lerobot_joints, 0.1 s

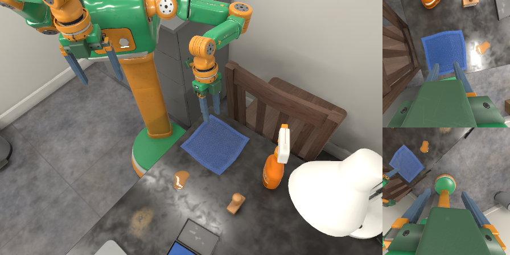R joints 142 -2 -112 62 -34 98 -123, 329 9 1109, 0 0 -100, 0 -100 0, 80. L joints 25 77 -21 130 71 -93 83, 328 284 899, 25 6 -97, 62 -78 11, 37. Torso joints 769. Camera 825 238 1576, -56 -3 -83, 8 99 -8
{"right_j1.pos": 142.1, "right_j2.pos": -2.3, "right_j3.pos": -112.5, "right_j4.pos": 62.2, "right_j5.pos": -34.1, "right_j6.pos": 97.7, "right_j7.pos": -122.5, "right_grip.pos": 100, "left_j1.pos": 25.4, "left_j2.pos": 76.8, "left_j3.pos": -21.1, "left_j4.pos": 130.2, "left_j5.pos": 71.3, "left_j6.pos": -93.5, "left_j7.pos": 82.6, "left_grip.pos": 46, "t1.pos": 768.6}

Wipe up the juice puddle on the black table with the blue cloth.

{"right_j1.pos": 142.2, "right_j2.pos": -2.5, "right_j3.pos": -112.4, "right_j4.pos": 61.7, "right_j5.pos": -34.0, "right_j6.pos": 98.1, "right_j7.pos": -122.7, "right_grip.pos": 100, "left_j1.pos": 33.1, "left_j2.pos": 72.9, "left_j3.pos": -26.0, "left_j4.pos": 132.3, "left_j5.pos": 70.9, "left_j6.pos": -95.5, "left_j7.pos": 81.5, "left_grip.pos": 46, "t1.pos": 767.1}
